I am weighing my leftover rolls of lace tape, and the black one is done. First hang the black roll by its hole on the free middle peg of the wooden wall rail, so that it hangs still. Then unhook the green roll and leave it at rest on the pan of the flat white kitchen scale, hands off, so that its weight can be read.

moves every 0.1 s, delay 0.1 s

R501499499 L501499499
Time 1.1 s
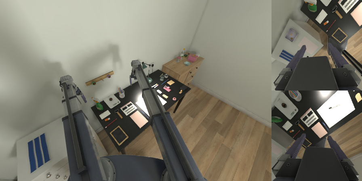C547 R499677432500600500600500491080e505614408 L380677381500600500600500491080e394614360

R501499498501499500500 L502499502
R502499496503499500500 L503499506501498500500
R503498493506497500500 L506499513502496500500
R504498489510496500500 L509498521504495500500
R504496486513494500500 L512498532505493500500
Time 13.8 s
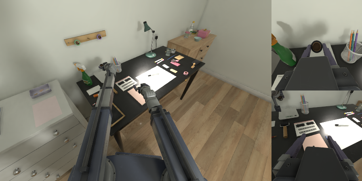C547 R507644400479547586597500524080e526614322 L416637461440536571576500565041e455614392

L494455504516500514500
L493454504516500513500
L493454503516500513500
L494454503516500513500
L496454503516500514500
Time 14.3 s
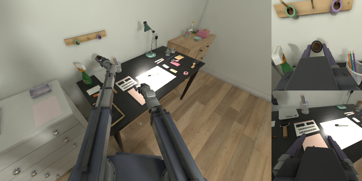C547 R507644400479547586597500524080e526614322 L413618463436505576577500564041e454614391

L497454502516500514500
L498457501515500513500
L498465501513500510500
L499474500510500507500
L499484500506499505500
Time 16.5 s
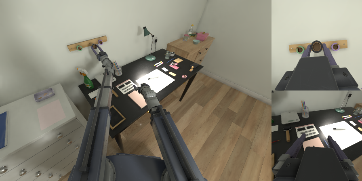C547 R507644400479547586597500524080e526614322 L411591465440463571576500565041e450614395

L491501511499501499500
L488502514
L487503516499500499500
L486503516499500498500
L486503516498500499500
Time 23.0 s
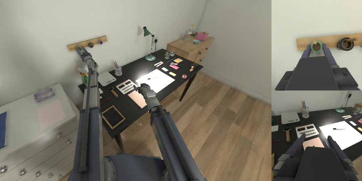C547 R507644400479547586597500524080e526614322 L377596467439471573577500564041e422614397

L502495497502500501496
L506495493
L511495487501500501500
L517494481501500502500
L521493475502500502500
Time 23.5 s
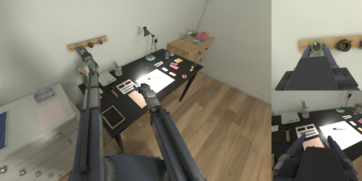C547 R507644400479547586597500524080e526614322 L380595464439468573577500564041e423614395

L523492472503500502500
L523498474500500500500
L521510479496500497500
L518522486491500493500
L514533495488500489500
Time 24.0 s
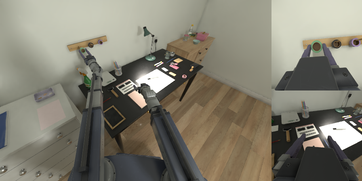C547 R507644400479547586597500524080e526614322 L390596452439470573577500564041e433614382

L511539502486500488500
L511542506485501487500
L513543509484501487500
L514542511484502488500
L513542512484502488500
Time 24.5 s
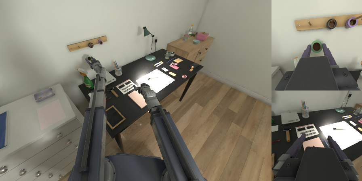C547 R507644400479547586597500524080e526614322 L396614453436498577577500564041e440614380

L512542512485501487500
L511542512484501487500
L510542512484500487500
L508540512484500487500
L508539512484499487500
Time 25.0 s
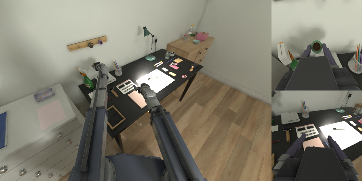C547 R507644400479547586597500524080e526614322 L402636460442535573578500562041e442614388

L507538512484499487500
L508536512485499488500
L508534511485500488500
L508532511485500487500
L508530511485499487500
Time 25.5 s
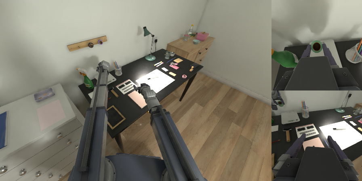C547 R507644400479547586597500524080e526614322 L406655466452565559578500563041e440614403

L508528512484499487500
L508525512485499488500
L507521511486499489500
L507516508489500491500
L505510505492500493500
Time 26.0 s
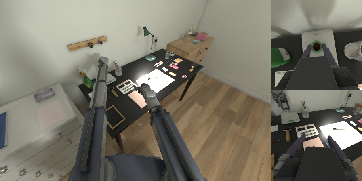C547 R507644400479547586597500524080e526614322 L410668472467586539577500564041e435614421

L502504502496500496500
hold
L500499500
hold
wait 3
R500501499 L500501499
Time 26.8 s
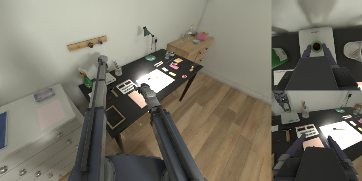C547 R507644400479547586597500524080e526614322 L411670474471589535577500564041e433614427

R500508499e500509500 L500508499e500509500
R501517499e500517500 L500516499e500517501
R501523500e500522501 L501522500e500522501
R500523500e500524500 L501523500e500524501
R500518500e500519500 L501518500e500519501
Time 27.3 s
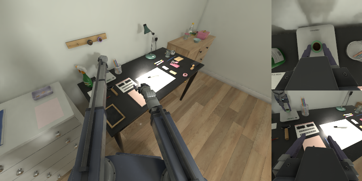C547 R507644400479547586597500524080e526613322 L411670473471589535577500564041e433613427

R500509499e500510500 L500509499e499510501
hold
hold
hold
hold
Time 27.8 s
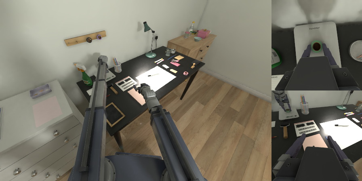C547 R507644400479547586597500524080e526614322 L411670473471589535577500564041e433614427

L500499500500500500540
hold
hold
hold
hold
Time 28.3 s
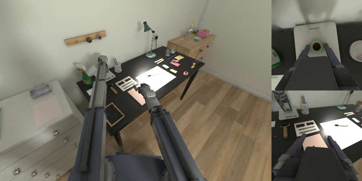C547 R507644400479547586597500524080e526614322 L411670473471589535577500564059e432614427

hold
hold
hold
L501498499
L502496498502500502500
L504492496505500504500
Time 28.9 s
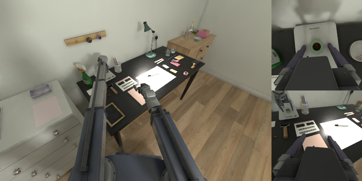C547 R507644400479547586597500524080e526614322 L411670473471589535577500564080e433614427

L506486493508501507500
L509481489511501509500
L513476485513501511500
L517473480514501512500
L522471474515502512500
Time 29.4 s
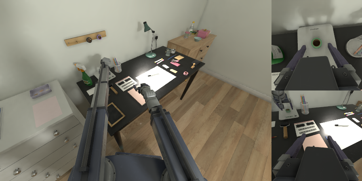C547 R507644400479547586597500524080e526614322 L413665470463581546577500563080e441614414

L527470468515503511500
L529469465514503511500
L527471468513503510500
L523474473511503508500
L518479479509502506500
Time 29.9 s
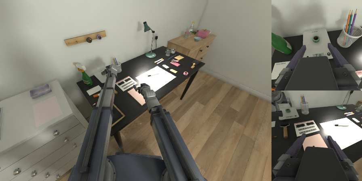C547 R507644400479547586597500524080e526614322 L426651456451558565580500560080e458614387

L512485486506501504500
L507491492503501503500
L503495496
hold
hold
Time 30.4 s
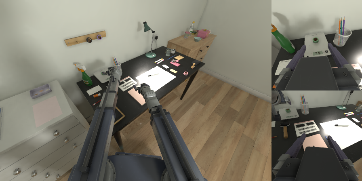C547 R507644400479547586597500524080e526614322 L433643447449546572582500558080e464614377

hold
L500499500
hold
hold
hold
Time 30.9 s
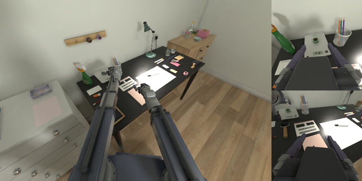C547 R507644400479547586597500524080e526614322 L433643447449546573582500558080e464614377

hold
hold
hold
hold
hold
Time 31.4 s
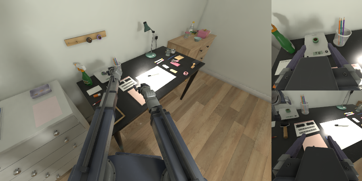C547 R507644400479547586597500524080e526614322 L433643447449546573582500558080e464614377

done
